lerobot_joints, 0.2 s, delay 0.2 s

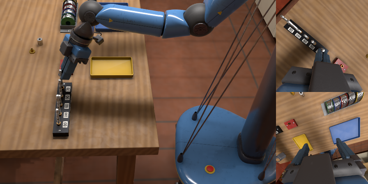R joints -22 44 64 0 -108 22, 631 4 191, 0 0 -100, 0 -100 0, 94. L joints 2 28 68 -16 -74 38, 682 297 77, 36 28 -89, 62 -78 0, 7. Torso joints 771. Camera 420 1193 925, 2 -71 -71, -99 -8 6
{"right_j1.pos": -21.8, "right_j2.pos": 44.2, "right_j3.pos": 64.0, "right_j4.pos": 0.0, "right_j5.pos": -108.2, "right_j6.pos": 21.8, "right_grip.pos": 100, "left_j1.pos": 2.0, "left_j2.pos": 27.9, "left_j3.pos": 67.7, "left_j4.pos": -16.3, "left_j5.pos": -73.8, "left_j6.pos": 38.1, "left_grip.pos": 7, "t1.pos": 770.7}

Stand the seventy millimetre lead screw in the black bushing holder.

{"right_j1.pos": -21.8, "right_j2.pos": 44.2, "right_j3.pos": 64.0, "right_j4.pos": 0.0, "right_j5.pos": -108.2, "right_j6.pos": 21.8, "right_grip.pos": 100, "left_j1.pos": 2.0, "left_j2.pos": 28.0, "left_j3.pos": 66.5, "left_j4.pos": -16.5, "left_j5.pos": -72.7, "left_j6.pos": 38.4, "left_grip.pos": 0, "t1.pos": 770.7}
